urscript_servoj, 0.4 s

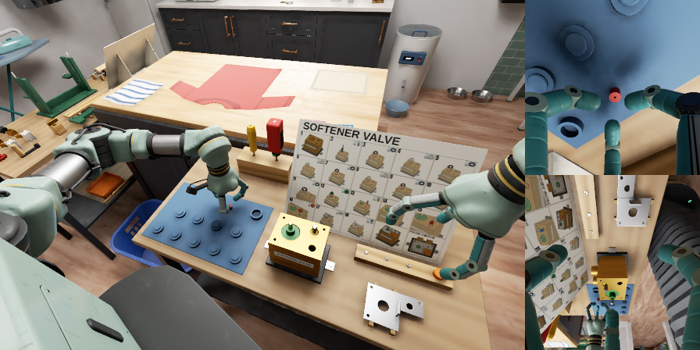R joints 101 41 -95 92 -99 100 32, 515 -175 243, -8 26 -96, -97 20 14, 110, tips 0 -63 147, 55 31 147, -55 31 147. L joints 59 55 -73 108 -142 105 116, 444 303 32, 0 0 -100, -13 99 0, 30, tips 0 23 133, 20 -11 132, -20 -11 132. Torso joints 447. Base. Camera 178 -125 651, 49 49 -72, 64 -76 -8
servoj([1.7572, 0.7178, -1.6593, 1.6061, -1.7305, 1.7377, 0.5589]) # right
rq_move(58) # right
set_thumb([0.000, -0.063, 0.147]) # right
set_index([0.055, 0.031, 0.147]) # right
set_middle([-0.055, 0.031, 0.147]) # right
servoj([1.0349, 0.9615, -1.2827, 1.8905, -2.4835, 1.8293, 2.0223]) # left
rq_move(202) # left
set_thumb([0.000, 0.023, 0.133]) # left
set_index([0.020, -0.011, 0.132]) # left
set_middle([-0.020, -0.011, 0.132]) # left
set_torso([0.447])
set_base([0.000, 0.000, 0.0000])

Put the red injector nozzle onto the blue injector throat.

set_index([0.055, 0.031, 0.146]) # right
set_middle([-0.055, 0.031, 0.146]) # right
servoj([1.0273, 0.9678, -1.2825, 1.8815, -2.4816, 1.8151, 2.0091]) # left
set_thumb([0.000, 0.022, 0.132]) # left
